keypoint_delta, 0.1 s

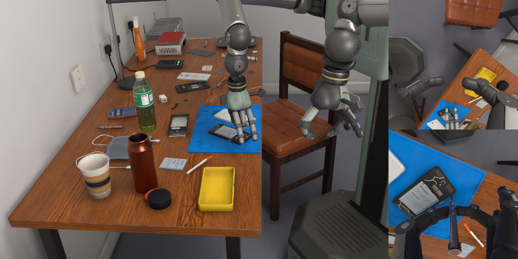R 92 702 1222, 0 100 0, 31 0 -95, 5, tips 0 -13 129, 23 81 144, 0 10 131, -23 81 144. L 266 552 884, -17 98 -8, -91 -18 -37, 26, tips 0 23 129, 23 -102 129, 0 -21 131, -23 -102 129. Base. Camera 770, -4 49 87, 100 8 0

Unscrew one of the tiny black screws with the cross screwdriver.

R498500501512500496488500505t500520486i500501500m500467464r500500500 L500500500496499498504501502t500501500i500500500m500500500 B500500500
